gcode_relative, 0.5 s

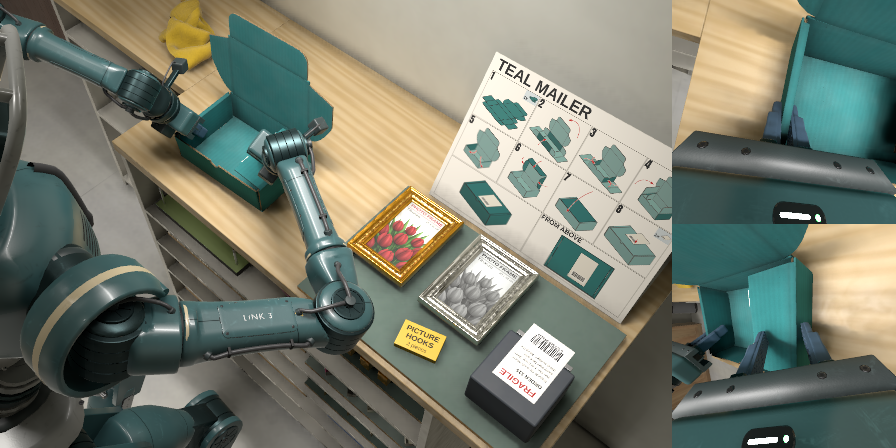R 514 -30 74, 29 49 -82, 22 -87 -44, 47. L 496 180 38, 48 2 -88, 4 -100 0, 9. Base. Camera -59 -721 1124, 42 40 -81, 67 -74 -1

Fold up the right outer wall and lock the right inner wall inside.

T1 G91 G1 X-1.7 Y1.4 Z-22.9 A-10.1 B-4.0 C-4.2 S33.7
T2 G91 G1 X-1.1 Y2.1 Z19.3 A-2.0 B3.3 C-0.8 S31.8
